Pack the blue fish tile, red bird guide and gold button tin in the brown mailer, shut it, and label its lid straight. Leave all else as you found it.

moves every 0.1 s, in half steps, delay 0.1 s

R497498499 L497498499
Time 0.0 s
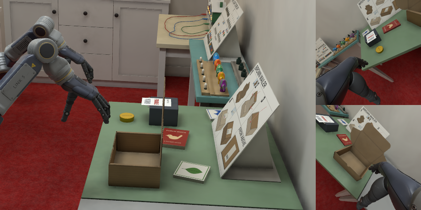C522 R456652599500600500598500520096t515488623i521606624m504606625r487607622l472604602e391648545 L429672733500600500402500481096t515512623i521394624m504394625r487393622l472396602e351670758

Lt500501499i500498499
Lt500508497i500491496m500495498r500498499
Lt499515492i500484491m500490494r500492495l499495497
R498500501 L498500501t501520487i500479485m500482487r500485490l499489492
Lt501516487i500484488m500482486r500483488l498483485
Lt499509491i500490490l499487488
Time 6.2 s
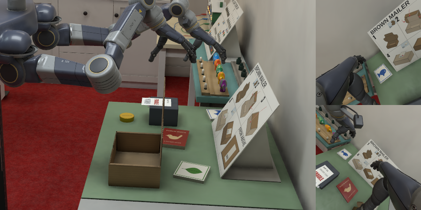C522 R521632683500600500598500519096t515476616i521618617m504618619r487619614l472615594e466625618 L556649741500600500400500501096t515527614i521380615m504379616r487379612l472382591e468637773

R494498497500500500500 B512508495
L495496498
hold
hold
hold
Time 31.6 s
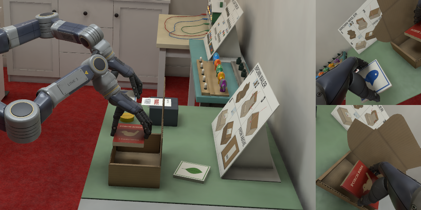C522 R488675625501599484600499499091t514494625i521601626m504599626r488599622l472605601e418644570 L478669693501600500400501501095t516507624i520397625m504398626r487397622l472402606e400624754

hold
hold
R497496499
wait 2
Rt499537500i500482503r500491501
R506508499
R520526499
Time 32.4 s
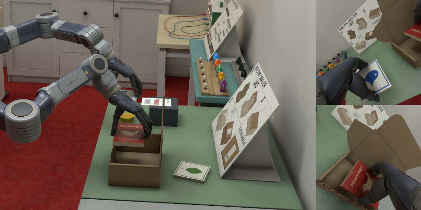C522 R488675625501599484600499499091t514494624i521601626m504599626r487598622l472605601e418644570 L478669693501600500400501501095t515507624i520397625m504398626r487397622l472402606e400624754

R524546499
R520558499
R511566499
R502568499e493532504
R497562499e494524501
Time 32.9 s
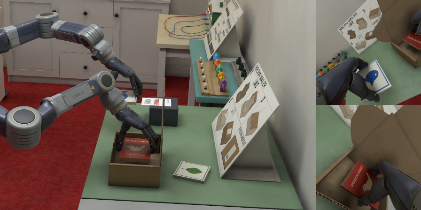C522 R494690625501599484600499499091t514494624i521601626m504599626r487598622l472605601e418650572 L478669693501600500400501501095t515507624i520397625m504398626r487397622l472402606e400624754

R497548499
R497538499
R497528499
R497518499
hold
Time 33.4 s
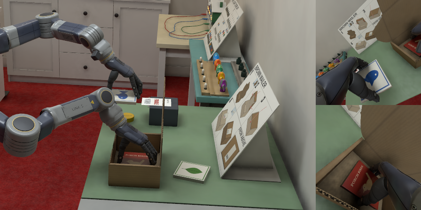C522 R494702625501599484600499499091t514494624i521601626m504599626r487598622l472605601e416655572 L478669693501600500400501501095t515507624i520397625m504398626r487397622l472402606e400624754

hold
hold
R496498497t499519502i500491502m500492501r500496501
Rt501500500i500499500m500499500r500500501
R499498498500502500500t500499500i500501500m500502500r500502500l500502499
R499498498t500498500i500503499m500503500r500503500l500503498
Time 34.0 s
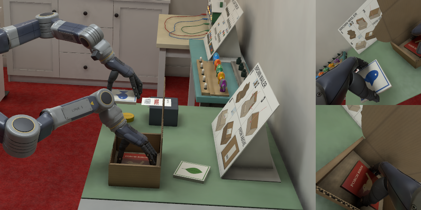C522 R494702625501599484600499499093t515492624i521601626m504600626r487599622l472605601e416656572 L478669693501600500400501501095t515507624i520397625m504398626r487397622l472402606e400624754

R497498499t500498500i500503499m500504500r500504500l500504497 Lt501458500i500516503m501515500r500506501
Rr500503500l500501499
Ri500503499l500498502
Rl500495503
Ri500503499l500494504
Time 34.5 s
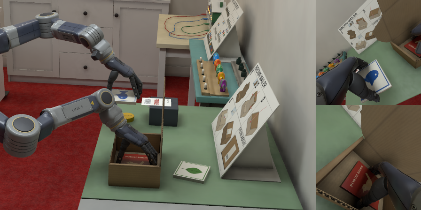C522 R494702625501599484600499498096t515489623i521603625m504604626r487603622l472607600e416656573 L478669693501600500400501501095t515507624i521397625m504398626r487397622l472402606e400624754

Ri500501500m500501500r500503500
R499488498
R499468498l500501500
R497444499t500499500
R497426499e511462499
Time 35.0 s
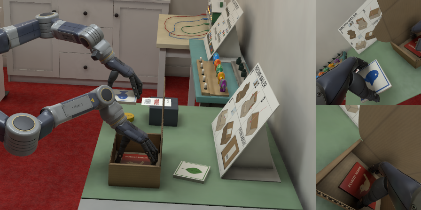C522 R494698625501599484600499498096t515489623i521605625m504604626r487606622l472603603e416655573 L478669693501600500400501501095t515507624i521397625m504398626r487397622l472402606e400624754

R490414498m500501499e512454496
R479408499
R473412483503496494500 L499498485
R474422455507492483500 L501498459
R480432431508488476500 L503496428
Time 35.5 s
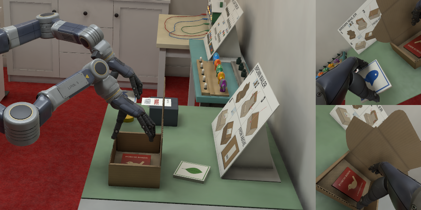C522 R490675623505599486600495500096t515488623i521605625m504605625r487606622l472602603e417645569 L479669691501600500400501501095t515507624i521397625m504398626r487397622l472402606e400624754

R487440419510484472500e448510408 L507496404e554492438
R494442415512484471500e440516410 L507494393500502500500e557488428
R497440416511484469500e434522421 L507492393e553490421
R501438419511484469500e434524433 L506492393e551492415
R507436418511484469500e436522445 L506492393e544494407
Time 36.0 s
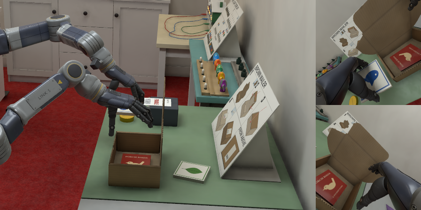C522 R489658602534594498594467512096t515488623i521605625m504605625r487606622l472602603e403649545 L481669665501600500400501502095t515507624i521397625m504398626r487397622l472402606e414622737

R519434420511484469500 L506494393e539498406
R532436427511484469500 L507496393e531498403
R549440438509484470500 L512504397
R566446453510484472500 L517514403
R578452468510486472500 L520524422
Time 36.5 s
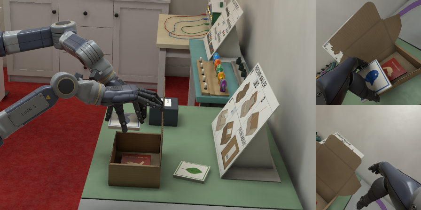C522 R500641582557581514578441521096t515488623i521605625m504605625r487606622l472602603e390653535 L484669635501600500400501502095t515507624i521397625m504398626r487397622l472402606e423621711

R587460482510486472500 L520532447
R580470493508488476500 L516526474
R563480499505492479500
R539488505504494487500 L498498501499502498500
R514496506
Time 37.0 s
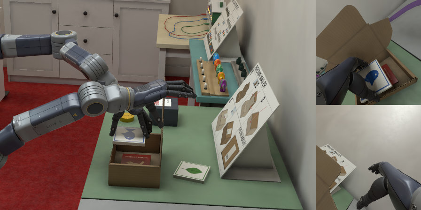C522 R521632578571565527561424523096t515488623i521605625m504605625r487606622l472602603e400653543 L488675625501600500400501502095t515507624i521397625m504398626r487397622l472402606e425626697

hold
R496498502
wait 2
L497498504
R497498506e499494498 L498498505
R495498507
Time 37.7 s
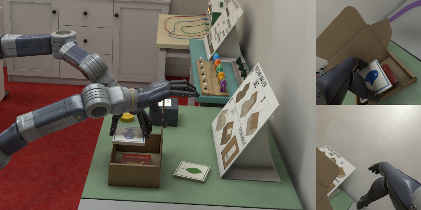C522 R522632578571564528560423523096t515488623i521605625m504605625r487606622l472602603e401653545 L488675625501600500400501502095t515507624i521397625m504398626r487397622l472402606e425626697

hold
L497496504
hold
Rt500504501i500499500m500497500r501498500l500497501 L499498503
Rt500512501i500491501m500488500r501490500l500491504 L507512501
Rt500514501i500489501m500487500r500489500l500489505 L518528500e501512484
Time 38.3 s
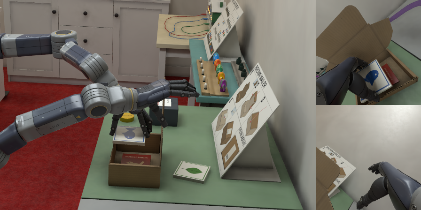C522 R522632579571564528560423523096t515489623i521604625m504605625r487606622l472601604e401653545 L488675625501600500400501502095t515507624i521397625m504398626r487397622l472402606e425626698

Ri500487500m500487500r500489500l500488503 L522544500
Ri500489500m500487501r500489500l500487501 L521552501
Rt500504499i500489500m500488501r500489500 L512558501
Rt500509499i500488500m500489500r500489500l500498499 L503558501
Rt500511500i500495500m500495500r500490500l500500499 L496550502
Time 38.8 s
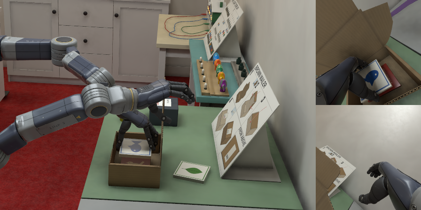C522 R522632579571564528560423523065t515504625i521585626m504583626r488587622l473579610e401653545 L494688625501600500400501503095t515507624i521397625m504398626r487397622l472402606e425632694

Rt500510500i500495500m500496500r500495500 L496538502e499516494
Ri500495500m500496500r500497500l500499500 L496526502
Rt500500499i500498500m500499500 L497520504
Rt500506499i500496499m500499499 L497512504
Rt500501500i500501500m500501500
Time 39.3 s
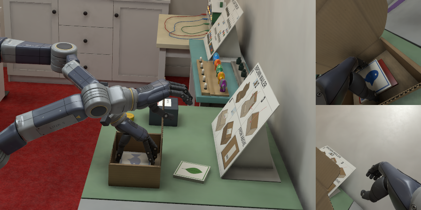C522 R522632579571564528560423523044t515516624i521575626m504575626r488578622l473579609e401653545 L493698625501600500400501502095t515507624i521397625m504398626r487397622l472402606e425637693

hold
L498500501
hold
L496502502t501464502i500512503m500513501r501505501
Lt500485503i500505502m500505501r500502500l500499500
Lt500501500i500499500m500499500r500499500
Lt500501500i500498500m500498500r500498500l500499499
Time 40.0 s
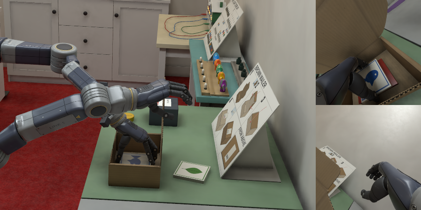C522 R522632579571564528560423523044t515517624i521576626m504576626r488577622l473579609e401653545 L494699625502600500400502502096t515509624i521396625m504397626r487397622l472402605e425638694

Lt500502500i500497499m500497500r500497500l500498499
Lt500502499i500496498m500496499r500496499l500497499
L498496501t500502499i500496498r500498499
L498480501m500499499l500499499
L496460502i500495498
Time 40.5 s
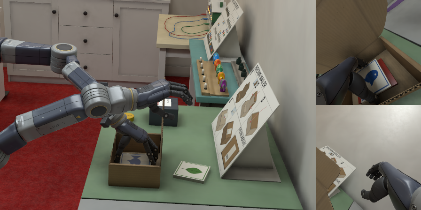C522 R522632579571564528560423523044t515517624i521576626m504576626r488577622l473579609e401653545 L494699625501600500400501502096t515512623i521394624m504392625r487393621l472400604e425638693

L497436504t500502500i500497499l500496498
L497418504i500499500m500499500r500499500e503460501
L481410507500498500500e499450512
L460412514500494500500l500496498
L456430541500482500500
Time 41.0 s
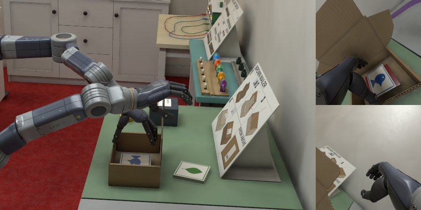C522 R522632579571564528560423523044t515517624i521576626m504576626r488577622l473579609e401653545 L491680626502600500400502501096t515514622i521393624m504392625r487392621l472396603e425629695

L465446568500470500500
L475470587501464502500
L483484597501462502500e494484553
L487494601500460500500r500499500e492486554
L489498600500460500500e489492553
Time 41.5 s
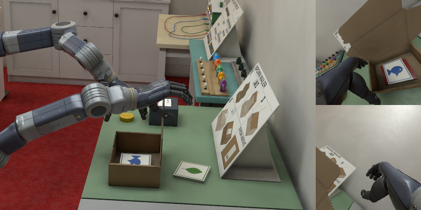C522 R522632579571564528560423523044t515517624i521576626m504576626r488577622l473579609e401653545 L484669646502600500404502472096t515514622i521393624m504392625r487392621l473395602e424621709

L491502599501462502500e487498549
L493502600501464502500e486498548
L493506600501462502500e485504549
L493508600500462500500e484504547
L494512598500462500500e484504542
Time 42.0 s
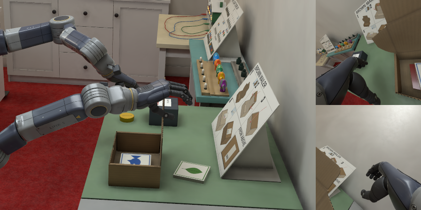C522 R522632579571564528560423523044t515517624i521576626m504576626r488577622l473579609e401653545 L482670673501600501420502440096t515514622i521393624m504392625r487391621l472395602e420620723

L494514598500462500500e485506537
L494516598501462502500e484508535
L497516598501464502500
L498520596500464500500
L497524594500462500500
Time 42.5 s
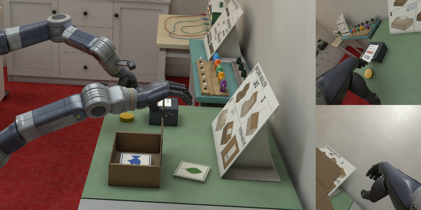C522 R522632579571564528560423523044t515517624i521576626m504576626r488577622l473579609e401653545 L481675699501600501446501416096t515514622i521393624m504392625r487391621l472395602e415621735

L497532589500462500500e489516522
R498498501 L498538582502464499500e492518515
L497540564502470499500e496522509
L498536544500478500500
L498522522500488500500
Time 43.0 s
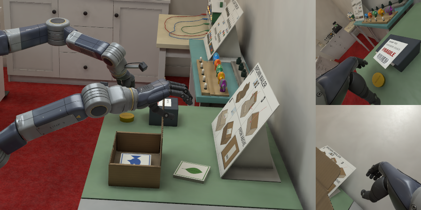C522 R522632579571564527560423523044t515517624i521576626m504576626r488577622l473579609e401652545 L481685720500600501475501403096t515514622i521393624m504392625r487391621l472395602e412627741

hold
hold
L497498499
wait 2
L499500498
hold
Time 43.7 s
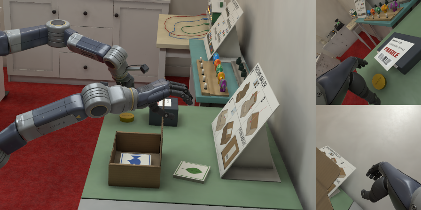C522 R522632579571564528560423523044t515517624i521576626m504576626r488577622l473579609e401652545 L481687722500600501478501402096t515514622i521393624m504392625r487391621l472395602e412628741

hold
hold
L497522499t500493502i500507502m500507501r500509501l500505503
L498546496t500487502i500512502m500512501r500514501l500509505
L500560496m500511500l500509505
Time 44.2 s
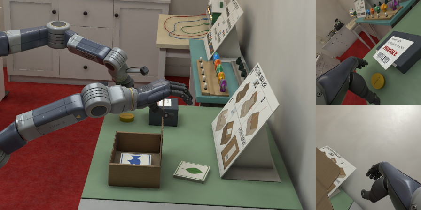C522 R522632579571564528560423523044t515517624i521576626m504576626r488577622l473579609e401652545 L481690721500600501478501402096t515511623i520397625m504396625r487397622l472398604e412630741

L499558498m500510500r500509500l500504502e506528490
L497546499t500495500i501504500m500505500r500504500l500503501
L497532499t500495500m500504500r500503500l500503501
L497516499t500499500i500501500m501500500l500502501
L498504501t500491501i500503500m500503500
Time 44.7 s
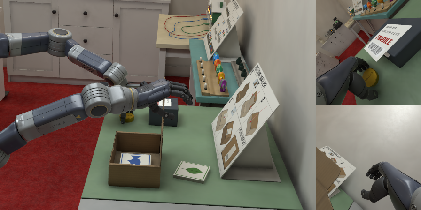C522 R522632579571564528560423523044t515517624i521576626m504576626r488577622l473579609e401652545 L481703721500600501478501402075t515498624i521407626m504408625r487408622l472407608e413637740

Lt500499500i500502500m500501500
Lt500493500i500502500m500502500
Lt500499500i500503500m500504500r500503500l500503501
Lt500497500i500504500m500505500r500504500l500504501
Lt500497500i500504500m500505500r500504500l500504501
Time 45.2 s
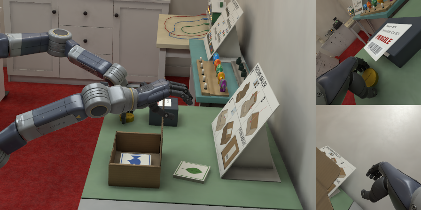C522 R522632579571564528560423523044t515517624i521576626m504576626r488577622l473579609e401652545 L481703721500600501478501402066t515493625i521411626m504412625r487410622l472409609e413637740

Li500504500m500505500r500504500l500506500
Lt500497500i500504500m500505500r500504500l500506500
Lt500497500i500504500m500505500r500504500l500505500
Lt500496500i500504500m500505500r500505500l500505500
Li500505500m500505500r500505500l500505500
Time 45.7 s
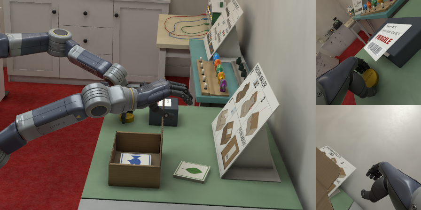C522 R522632579571564528560423523044t515517624i521576626m504576626r488577622l473579609e401652545 L481703721500600501478501402056t515489625i521417626m504420625r487416622l473418609e413637740

Lt500501500i500505500m500501500r500505500l500505500
Li500500499r500506500
Lt501485498i500506499m500504499r500505500
Lt502469494i500513498m500508498
L498494501t503460489i499519497m500511497
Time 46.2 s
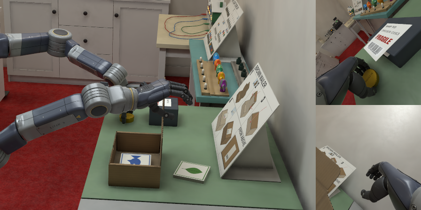C522 R522632579571564528560423523044t515517624i521576626m504576626r488577622l473579609e401652545 L481703721500600501478501402052t515487624i521420625m504421625r487425622l472423609e413637740

L498476501t503463490i499520496m501512497
L497454499t503463489i499524495m501515496r500503500l500503500
L497432490500504500500e501464502
L497418477500512500500e503454496
L498424456500524500500e506456490
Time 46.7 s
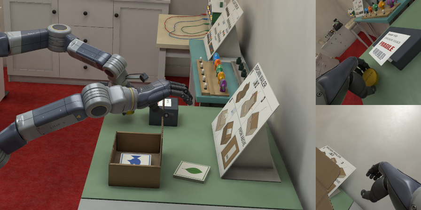C522 R522632579571564528560423523044t515517624i521576626m504576626r488577622l473579609e401652545 L481692719501600501476501403049t515485624i522420625m504421625r487428622l472426609e412632740

L497440434500532500500
L499452420500536500500
L500464412500538500500
L500468410500538500500e518484466
L500474408500536500500e517484464
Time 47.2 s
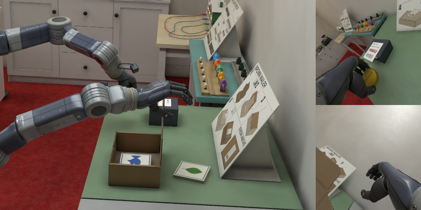C522 R522632579571564528560423523044t515517624i521576626m504576626r488577622l473579609e401652545 L481678699501600501447502415049t515485624i522420625m504421625r487428622l472426609e414624736

L499476406500536500500e519488459
L500478405500538500500e517490459
L501480407500538500500e518496457
L501484407497536499500e517496455
L501488407497536499500e516498453
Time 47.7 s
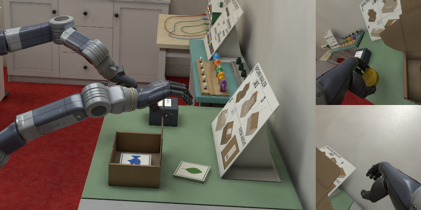C522 R522632579571564528560423523044t515517624i521576626m504576626r488577622l473579609e401652545 L482672674501600502421502439049t515485624i522420625m504421625r487428622l472426609e419621726

L503488406500536500500e516502449
L503490406500536500500e514500448
L503492406499538498500
L505494405499538498500
L506500407498536501500
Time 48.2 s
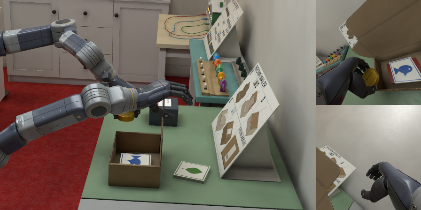C522 R522632579571564528560423523044t515517624i521576626m504576626r488577622l473579609e401653545 L484670647501600501405502470049t515485624i522420625m504421625r487428622l472426609e423620712

L509508410498536501500e508512442
L513514417499534498500e505516445
L513520439499528498500e502518461
L513524464499520498500
L509514486499510498500
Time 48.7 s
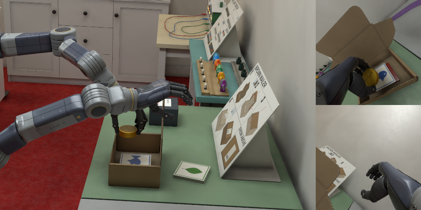C522 R522632579571564528560423523044t515517624i521576626m504576626r488577622l473579609e401653545 L487674626501600501400501500049t515485624i522420625m504421625r487428622l472426609e425624698

L502504499
hold
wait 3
L497498504
hold
L497498504
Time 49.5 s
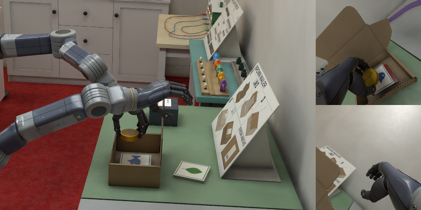C522 R522632579571564528560423523044t515517624i521576626m504576626r488577622l473579609e401653545 L488675625502600500400502502049t515485624i522420625m504421625r487428622l472426609e425625697

hold
hold
L513518503
L526538502
L525556501
L516562501
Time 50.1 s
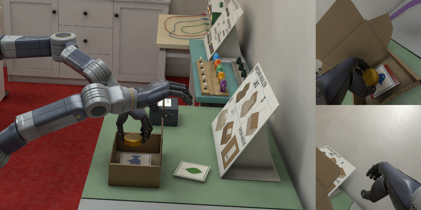C522 R522632579571564528560423523044t515517624i521576626m504576626r488577622l473579609e401653545 L492681625501600500400501502049t515485624i522420625m504421625r487428622l472426609e425628695

L508556503e501528488
L502546504e499520494
L496534502
L496526502
L496514502
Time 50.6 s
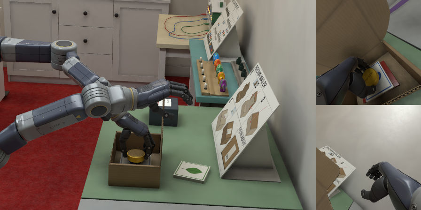C522 R522632579571564528560423523044t515517624i521576626m504576626r488577622l473579609e401652545 L493694625501600501400501502049t515485624i522420625m504421625r487428622l472426609e425635693

hold
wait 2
Lt501481497i499512499m501508499
L498498501t500499500i500501500m500501500
Lt500501500i500499500m500499500r500498500l500498500
Lt500502500i500497500m500497500r500497500l500497500
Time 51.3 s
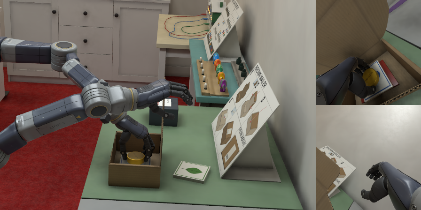C522 R522632579571564528560423523044t515517624i521576626m504576626r488577622l473579609e401652545 L494696625502600500400502502051t515486624i522419625m504420626r487428622l472426609e425636693

Lt500502500i500496500m500496500r500495500l500495500
Lt500509500i500492500m500492500r500488500l500488500
Lt500507500i500494500m500494500r500487500l501490500
Lt500504500i499499500m500498500
Li499502500
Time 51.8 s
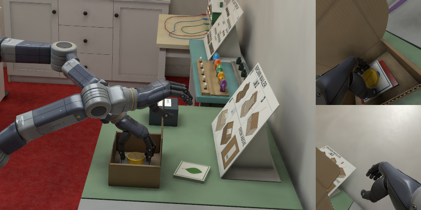C522 R522632579571564528560423523044t515517624i521576626m504576626r488577622l473579609e401652545 L494696625502600500400502502067t515494624i522411625m504413626r487416622l472414609e425636693

Lt500499500l500499500
R497512504 L497488504i500501500
R497536504 L497468504l500498500
R500560500 L496444502
R504580495 L492424502l500499500
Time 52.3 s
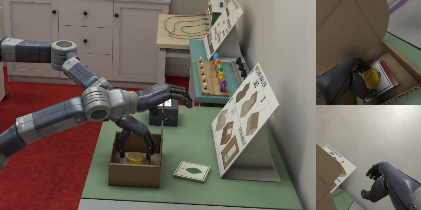C522 R522636579571564527560423523044t515517624i521576626m504576626r488577622l473579609e401655545 L493693625502600500400502502066t515494624i521413625m504413626r487412622l473411609e425635694

R501582497 L484414504498500496500e500458513
R493566504 L473412505498502488500e499452528
R488538506499502498500 L475416508497504477500e498456535
L488426508495504469500e496468536
R496500502 L502432508496504466500e495474530
